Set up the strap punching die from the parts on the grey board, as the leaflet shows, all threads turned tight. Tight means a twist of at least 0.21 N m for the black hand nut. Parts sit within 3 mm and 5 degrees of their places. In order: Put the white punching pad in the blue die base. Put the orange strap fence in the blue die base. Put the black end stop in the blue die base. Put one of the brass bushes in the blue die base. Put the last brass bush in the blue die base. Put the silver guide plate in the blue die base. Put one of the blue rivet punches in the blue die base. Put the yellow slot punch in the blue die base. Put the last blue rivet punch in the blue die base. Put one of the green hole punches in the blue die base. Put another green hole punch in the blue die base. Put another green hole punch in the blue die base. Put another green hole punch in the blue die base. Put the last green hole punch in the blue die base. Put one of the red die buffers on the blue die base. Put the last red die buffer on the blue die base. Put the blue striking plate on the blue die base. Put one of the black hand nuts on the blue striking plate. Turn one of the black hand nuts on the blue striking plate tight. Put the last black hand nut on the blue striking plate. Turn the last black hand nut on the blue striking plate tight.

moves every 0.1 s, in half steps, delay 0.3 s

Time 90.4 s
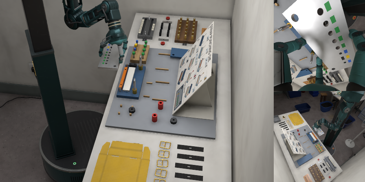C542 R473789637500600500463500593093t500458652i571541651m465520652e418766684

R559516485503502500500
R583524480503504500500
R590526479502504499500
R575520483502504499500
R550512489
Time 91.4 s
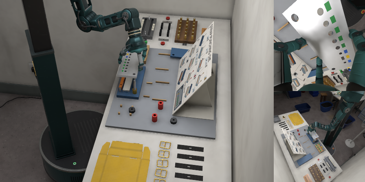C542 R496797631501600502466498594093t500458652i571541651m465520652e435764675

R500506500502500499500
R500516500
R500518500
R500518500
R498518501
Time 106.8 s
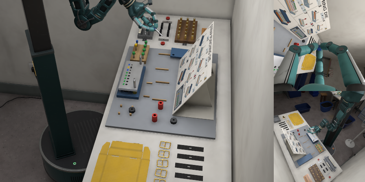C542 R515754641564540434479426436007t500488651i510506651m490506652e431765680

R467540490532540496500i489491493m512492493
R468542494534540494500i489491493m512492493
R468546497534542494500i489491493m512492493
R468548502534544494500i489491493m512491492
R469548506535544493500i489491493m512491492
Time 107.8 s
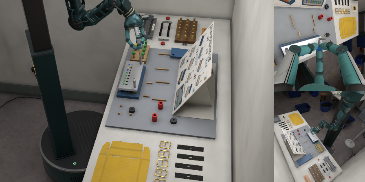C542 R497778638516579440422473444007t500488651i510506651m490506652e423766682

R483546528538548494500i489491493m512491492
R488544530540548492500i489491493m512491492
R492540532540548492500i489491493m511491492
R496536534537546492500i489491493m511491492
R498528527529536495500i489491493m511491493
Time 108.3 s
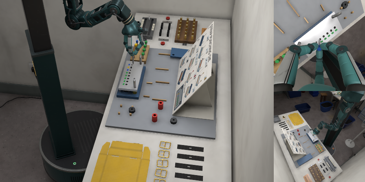C542 R490792645501595469403493478007t500488651i510506651m490506652e419766683

R499520518520524497500i489491493m511491493
R500510510512514499500i489491493m511491493
Ri489491493m511491493
Ri489490493m511491493
Ri489490493m511491493
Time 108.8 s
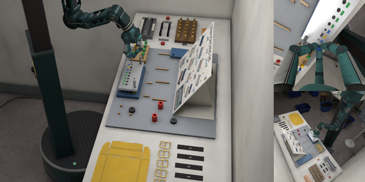C542 R489801653500600498401500514007t500488651i510506651m490506651e417766685

R500500500i489490493m511491493
R500508500i489490493m511491493
R498514501498500501500i489490492m511491492
R498518501i489490492m511491492
R501518502i489490492m511491492
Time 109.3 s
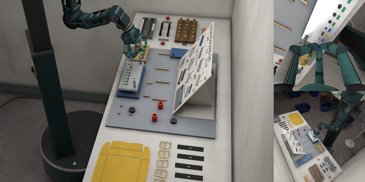C542 R489801654500600500401500516007t500488651i510506651m490506652e416766685

R500518500i489490493m511491493
R500520500i490490493m511491493
R500518500i490490493m511491493
R498516501i489490493m511491493
R498510501i489490493m511491493
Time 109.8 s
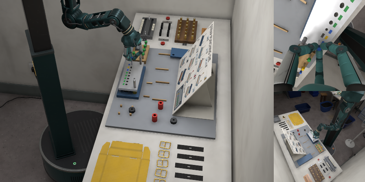C542 R489806654499600499401500516007t500488651i510506651m490506651e415766686

R500504500i489490493m511491493
Ri489490493m511491493
Ri489490493m511491493
Rt500507496i492492494m509493494
Rt500503499i497497498m503498498
Rt500499500i501500500m499500500
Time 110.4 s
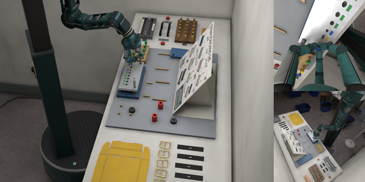C542 R489809654500600500401500516007t500488651i510506652m490506651e414766686

Rt500499500i501501500m499501500
Rt500498500i501501500m499501500
Rt500498500i502501500m498501500
Rt500498500
Ri503502500m498501500
Rt500498500m498501500
Rm498501500
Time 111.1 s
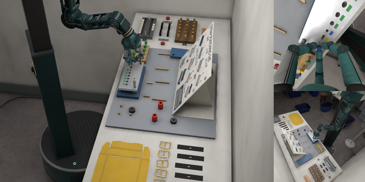C542 R489809654500600499401500516013t500485652i512507652m487507652e414766686

Rt500498501i502501501
hold
Rm499501501
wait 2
R502470509498494501500t500498500i502501500m498501500
R503446523498486501500
R507452555500468500500
R510470585503452500500
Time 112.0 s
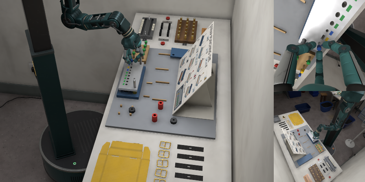C542 R489809654499600499401499516020t500482653i516509653m484509653e414766686

R509488601503448500500
R512502607500454500500
R513512609500468500500
R512516604503480500500
R509514584503488500500
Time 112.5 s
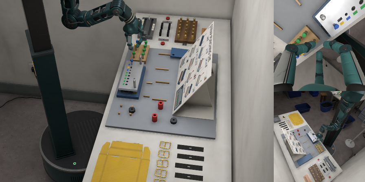C542 R491799674500600499402499480024t500480653i517510653m482510653e415766685

R507510558503492500500
R505504529
hold
R500500500
hold
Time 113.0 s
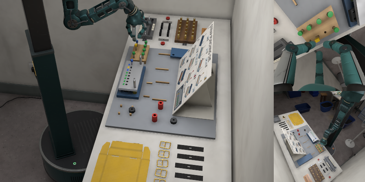C542 R494803696499600499407499465024t500480653i517510653m482510653e415766683

R500502500
R500516500500502497500
R500532500
R499548498502502499500
R500554500
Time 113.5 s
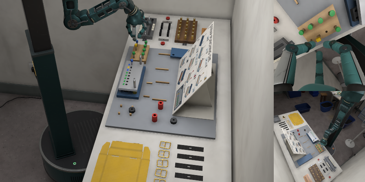C542 R494803696500600500406500465024t500480653i517510653m482510653e416766683

R500546500
R500530500
R500514500
R500504500
hold
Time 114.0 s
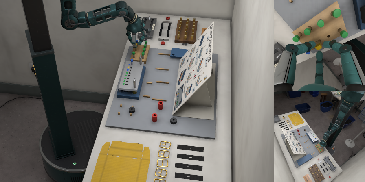C542 R494815696500600500406501466024t500480653i517510653m482510653e412766683

Rt500503500i497498500m503498500
Rt500505500i495497500m505497500
Rt500505500
Rt500505500i495497500m505497500
Rt500503499i495497498m504498498
Rt500507497i491495495m509495495
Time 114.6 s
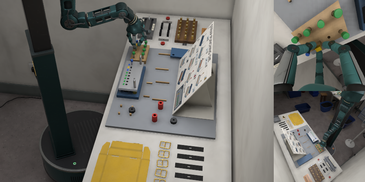C542 R494816696501600500406501466017t500483653i514508653m485508653e412766683

Rt500511494i487492491m514492491
Rt500509495i490494493m512493493
Rt500507496i493496496m509494495
Ri494497497
hold
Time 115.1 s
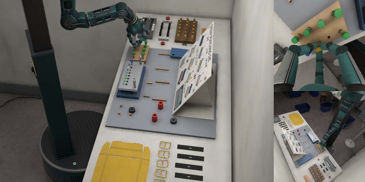C542 R494816696501600500406501466009t500486652i509505651m488507652e412766683

R500494500m509494495
R500470500
R500444497
R499430483
R498426464t500508496m510493494
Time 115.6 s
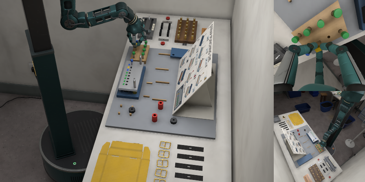C542 R494815696500600500406501466009t500486652i509505651m488507652e412766683

R494440436t500509496i493495496m511492494
R491458416498498501500t500510495i491495495m513491492
R490468405t500511495m513491492
R490470402498498501500m513491492
R490470402i491494495m513491492
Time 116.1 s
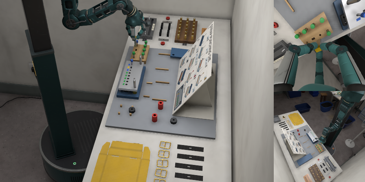C542 R493798686501600501406501466009t500486652i509505651m488507652e415766684

R490470402500498503500m513490492
R491476406m513490492
R491488416498498501500m513490492
R495520441t500511494m513490491
R497552467t500509495i494496496m511491493
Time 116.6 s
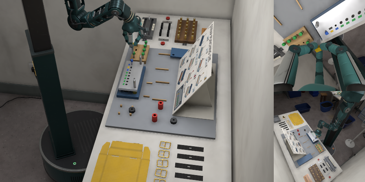C542 R490789659500600500407501464008t500486652i509505651m488507652e423766682

R497560487t500508496i495497497m509492494
R499550498t500509495i494496496m510491493
R498526501t500511494i492495495m512490492
R500508500t500509495i494496496m510491493
Rt500508496i496497498m508492494
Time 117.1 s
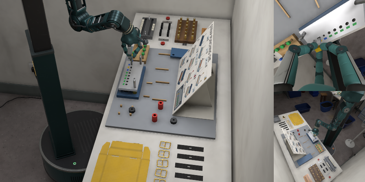C542 R489799647500600500407500463009t500486652i509505651m488507652e425766679

Ri496497498m508492494
Ri496497498m508492494
R497502502502502499500i496497498m509492495
R494504502505502496500i496497498m509492495
R496508501505502496500i496497498m509492495
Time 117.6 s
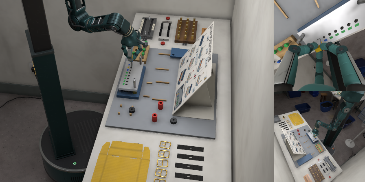C542 R489801647500600500407500463009t500486651i509505651m488507651e424766680

R497514500i496497498m509491494
R500516500i496497498m509491494
R500518500i496497498m509491494
R500518500i496497498m509491494
R500518500i496497498m509491494
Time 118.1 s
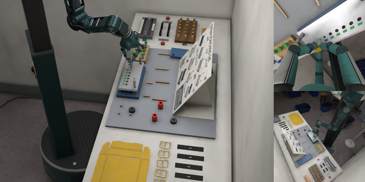C542 R488803648502600502406503465009t500486651i509505651m488507652e422766681

R500518500i497497498m509491494
R500516500i497497498m509491494
Ri497497498m509491494
R500502500i497497498m509491494
Rm509491494
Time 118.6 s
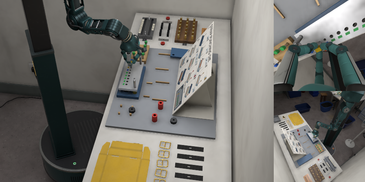C542 R488808648502600502406502465009t500486651i509505651m488507652e421766682

Rm509491494
Rt500506497i498498499m507493496
Rt500502499i499499500m502498499
Rt500499500i501500500m499500500
Rt500499500i501501500m499501500
Rt500498500i502501500m499501500
Rt500498500i503501500m498501500
Rt500497500i503502500m497502500
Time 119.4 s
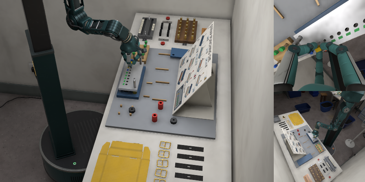C542 R488809648502600502406503465011t500485652i510506652m487507652e421766682

Ri503502500
Ri504503500
Rt500499500i504502501
Rt500499500m499501500
hold
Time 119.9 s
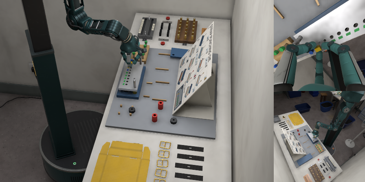C542 R488809648502600502406503465018t500481652i513508652m484509652e421766682

Ri501501500
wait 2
R499474508i499499500m501499500
R497450520t500504498i494496497m506496497
R494452548500496500500t500501500i499499500m501499500
R489466574500494500500t500504499i495497498m506497498
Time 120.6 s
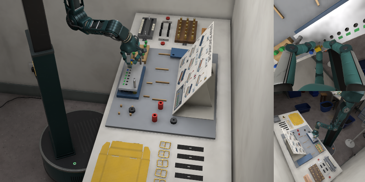C542 R488809648502600502406503465023t500480652i517510652m483510652e421766682

R486482594500492500500t500507497i491495495m509495495
R487494601498492501500t500499501i501500501m499500501
R491500603500490503500i504503503m495503503
R498502600501490502500m493504504
R510506598500492500500
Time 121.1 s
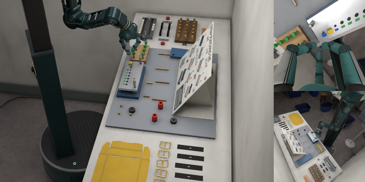C542 R486799663502600502408502461011t500485650i511507650m489506650e415766686

R521508597500492500500
R535508594500492500500
R541510587501492502500
R538510566503494500500
R530506542502496499500
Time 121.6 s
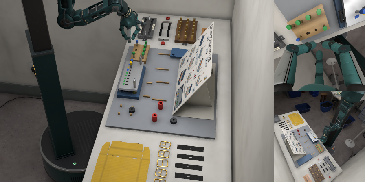C542 R487800690500600500411500453020t500482652i515509653m484509652e409766684

R516502521
hold
hold
hold
hold
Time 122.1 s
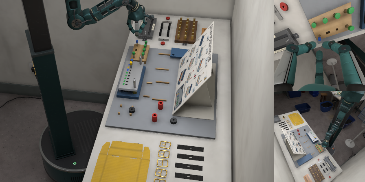C542 R496802706500600500414500449020t500481652i515509653m484509652e419766684

R502516499
R502534499500498500500
R500550500
R500556500
R500546500
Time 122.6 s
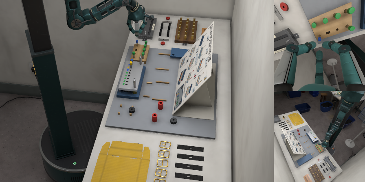C542 R495803706500600500414500449020t500481652i515509653m484509652e419766683

R500532500
R500516500
hold
hold
Rt500502500i497498500m502499500
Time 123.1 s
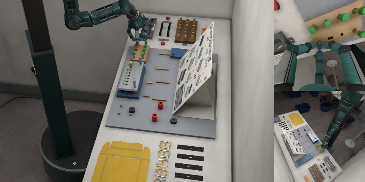C542 R496816706500600500414500449020t500482652i515509653m484509652e416766683

Rt500505500i495497500m504498500
R500500500498500501500m504497500
Rt500505500i496498500m505497500
Rt500502499i496498498m503498498
Rt500506497i491495495m508495495
Rt500510495i486492491m513493492
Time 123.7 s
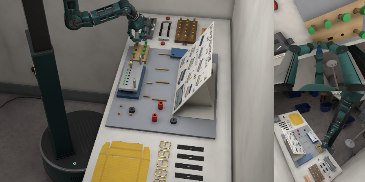C542 R496816706500600500414500449011t500486652i511507653m487507653e416766683

Rt500510495i486492491m514492492
Rt500510495
Rt500506497i491495495m509495495
hold
R500494500
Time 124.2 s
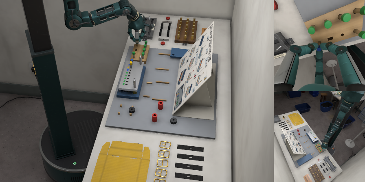C542 R496816706500600500414500449007t500488652i509505652m490506651e416766683

R500472500
R502444499
R502422493
R505412484
R517422459500504500500t500508496i490494494m510494494
R527440434500506500500t500509495i488493493m511493493
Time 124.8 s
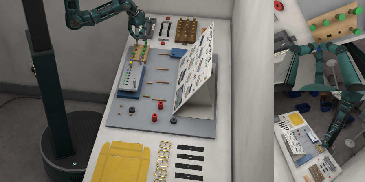C542 R496808706500600500414500449007t500487652i509505652m490506652e417766683

R532460417501506502500t500510495m512493493
R533472409500506500500i488492492
R527478407498508501500
R514480403498508501500t500510495i487492492m513492493
R497486401498508501500
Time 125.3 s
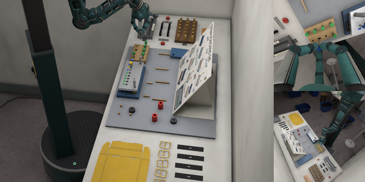C542 R502791690500600501412501452007t500488651i509505652m490506651e427766684

R480490405500508500500
R463492410499508498500t500508496i489493494m510493494
R451498414497508500500t500509495i489493493m511493493
R445506419498506501500i488492492m512492492
R446514426498506501500t500510495i487492492m513492492
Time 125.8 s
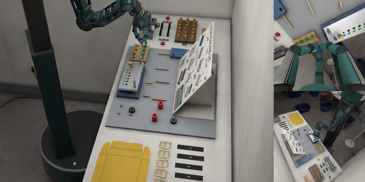C542 R501787663500600501409501459007t500488651i509505652m490506652e434765678

R457540444i487492492m512492492
R475564464498504501500i487492492m512492492
R488564484
R495550496
R500526500
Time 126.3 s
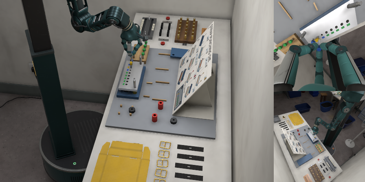C542 R488793644500600500407501464006t500488651i509505652m490506652e428765676

R501508502500500500500
hold
R500498500
R500500500
R500506500
